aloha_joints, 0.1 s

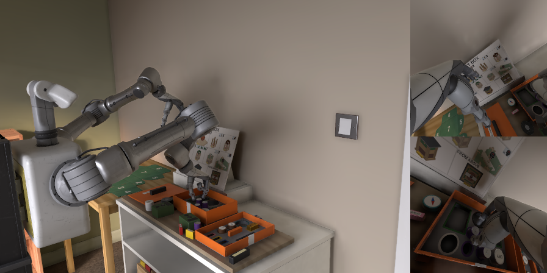R joints 107 29 -106 88 -107 63 -80, 639 19 86, -4 1 -100, 98 -19 -4, 18, tips 15 27 134, 17 74 135, 7 48 72, -12 45 64. L joints 88 61 -49 113 75 -98 67, 648 187 389, 0 0 -100, -100 0 0, 104, tips 9 10 133, 25 -112 135, 6 -113 135, -11 -113 131. Torso joints 627. Base. Camera -212 -1167 665, 59 78 -21, 79 -61 -4
[1.530, 1.068, -0.857, 1.975, 1.304, -1.706, 1.174, 1.00, 0.009, 0.010, 0.133, 0.025, -0.112, 0.135, 0.006, -0.113, 0.135, -0.011, -0.113, 0.131, 1.866, 0.510, -1.847, 1.542, -1.863, 1.096, -1.397, 0.17, 0.015, 0.027, 0.134, 0.017, 0.074, 0.135, 0.007, 0.048, 0.072, -0.012, 0.045, 0.064, 0.627, 0.000, 0.000, 0.000]

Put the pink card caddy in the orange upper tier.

[1.529, 1.068, -0.856, 1.975, 1.304, -1.706, 1.174, 1.00, 0.009, 0.010, 0.133, 0.025, -0.112, 0.135, 0.006, -0.113, 0.135, -0.011, -0.113, 0.131, 1.891, 0.491, -1.822, 1.524, -1.841, 1.099, -1.442, 0.16, 0.015, 0.029, 0.134, 0.016, 0.073, 0.135, 0.007, 0.047, 0.080, -0.011, 0.043, 0.072, 0.627, 0.000, 0.000, 0.000]
